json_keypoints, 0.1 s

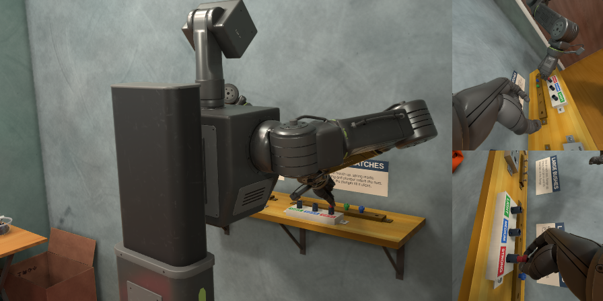R 492 -44 57, 52 -35 -78, 66 74 10, 3, tips 12 28 104, 13 54 105, 5 34 92, -8 33 49, -18 33 45. L 476 179 199, 6 -13 -99, -40 91 -14, 25, tips 13 -13 104, 13 -65 106, 5 -36 63, -8 -33 55, -18 -33 50. Camera -734 -759 504, 72 66 -20, 67 -74 -3
{"right": {"points": [429.8, -2.2, 151.1, 484.1, -52.8, 56.2, 499.4, -35.6, 58.6], "thumb": [11.8, 28.3, 103.5], "index": [13.3, 53.8, 105.0], "middle": [4.7, 34.2, 92.0], "ring": [-8.2, 33.4, 49.1], "little": [-17.8, 32.9, 44.6]}, "left": {"points": [468.6, 195.2, 317.7, 466.6, 199.8, 195.7, 484.4, 159.0, 202.2], "thumb": [12.8, -13.1, 104.4], "index": [13.1, -65.2, 105.7], "middle": [5.3, -36.3, 62.8], "ring": [-8.4, -33.4, 55.3], "little": [-18.1, -32.5, 49.8]}}

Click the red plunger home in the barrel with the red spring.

{"right": {"points": [430.2, -2.6, 148.3, 485.2, -52.2, 53.4, 498.4, -37.3, 55.4], "thumb": [13.9, 37.9, 100.5], "index": [14.8, 43.9, 102.1], "middle": [3.7, 36.9, 94.8], "ring": [-8.3, 33.6, 49.0], "little": [-17.3, 32.9, 44.4]}, "left": {"points": [469.0, 195.1, 317.6, 467.0, 199.8, 195.6, 484.9, 159.0, 202.1], "thumb": [12.9, -13.2, 104.4], "index": [13.4, -65.5, 105.6], "middle": [5.3, -36.3, 62.7], "ring": [-8.4, -33.4, 55.0], "little": [-17.9, -32.6, 49.9]}}
